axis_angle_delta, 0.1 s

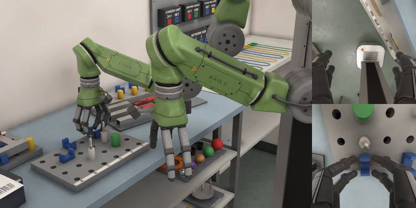R 502 -312 48, 2 1 -100, 81 59 2, 30, tips 18 -22 146, 18 24 146, -18 24 146, -18 -23 146. L 373 109 154, 0 0 -100, 0 -100 0, 126, tips 18 74 147, 18 -74 147, -18 -74 147, -18 74 147. Base. Camera 603 868 606, -24 -90 -38, -96 26 -2

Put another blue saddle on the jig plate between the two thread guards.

right position: 0.0 0.0 0.4; gripper: 3.1; thumb: 0.0 -0.1 0.1; index: 0.0 0.0 0.0; middle: 0.0 0.0 0.0; ring: 0.0 0.0 0.0
left rotation: -0.46 -0.89 0.04 0.1
base: 0.0 0.0 0.0
